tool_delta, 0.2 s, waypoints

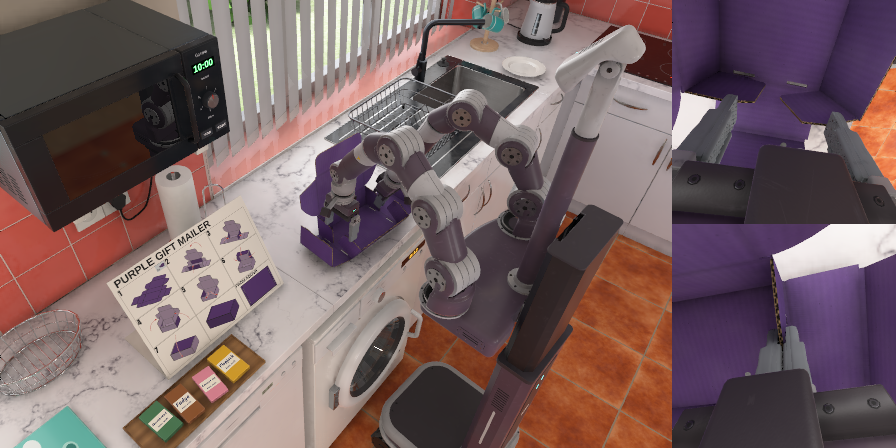R 174 1175 1350, -25 94 23, 70 1 72, 6. L 41 1127 1170, -1 100 1, 71 2 -70, 91. Base. Camera 2137, 2 69 73, 100 -2 0

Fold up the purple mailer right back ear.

R498501503500499500494 L500491511495499500487 B500500500
